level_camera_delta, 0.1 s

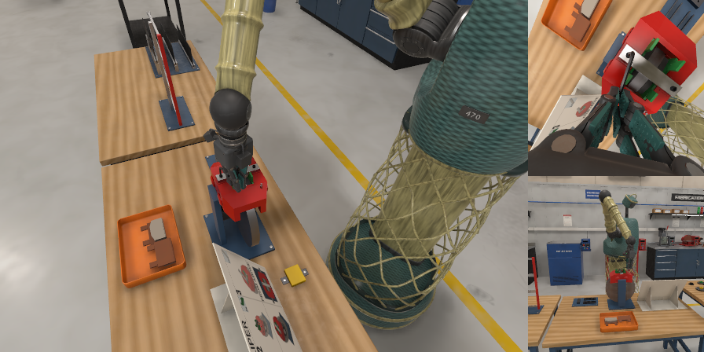R -71 578 529, -2 100 3, 76 0 65, 4. Base. Camera 944, 1 72 69, 100 -1 0

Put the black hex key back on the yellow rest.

R500496500500500500496 B500500500
